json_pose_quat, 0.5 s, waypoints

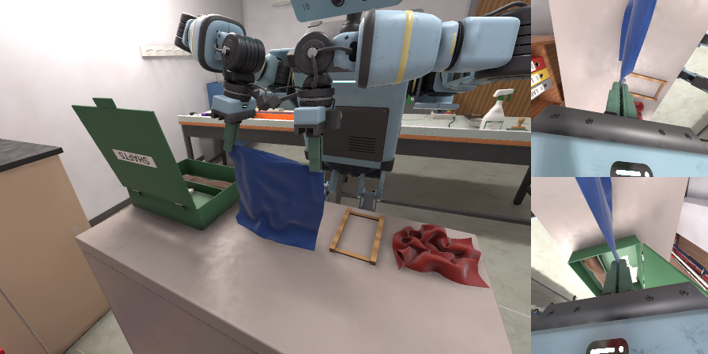R 487 -194 230, 9 -24 -97, 100 0 9, 2. L 485 27 214, 9 7 -99, -100 2 -9, 3. Base. Camera 943 169 420, -78 -45 -44, -48 88 -5
{"right": {"position": [0.487, -0.194, 0.230], "rotation": [0.118, 0.705, 0.697, -0.056], "gripper": 0.002}, "left": {"position": [0.485, 0.027, 0.214], "rotation": [0.058, -0.702, 0.710, -0.008], "gripper": 0.003}, "base": [0.000, 0.000, 0.000]}

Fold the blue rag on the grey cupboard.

{"right": {"position": [0.450, -0.194, 0.198], "rotation": [0.117, 0.705, 0.697, -0.056]}, "left": {"position": [0.449, 0.027, 0.183], "rotation": [0.057, -0.702, 0.710, -0.008], "gripper": 0.005}}
